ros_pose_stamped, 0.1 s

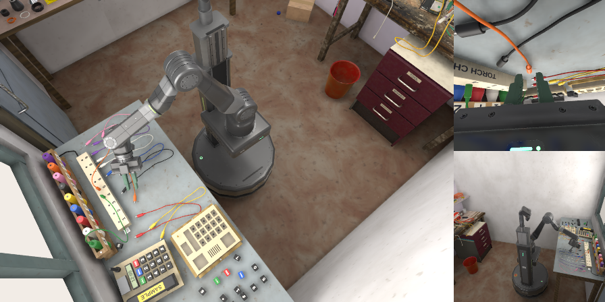R 93 -593 43, 63 -34 -70, 48 88 0, 21. Base. Camera 617 -469 1155, -34 23 -91, 60 80 -2
pose: {position: {x: 0.0929, y: -0.5931, z: 0.0432}, orientation: {x: 0.229, y: 0.893, z: -0.097, w: 0.375}}
gripper: {position: 0.0212}
base: {forward: 0.0000, left: 0.0000, turn_left: 0.000}

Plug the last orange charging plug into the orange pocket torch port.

pose: {position: {x: 0.1047, y: -0.5995, z: 0.0385}, orientation: {x: 0.229, y: 0.893, z: -0.096, w: 0.375}}
gripper: {position: 0.0162}
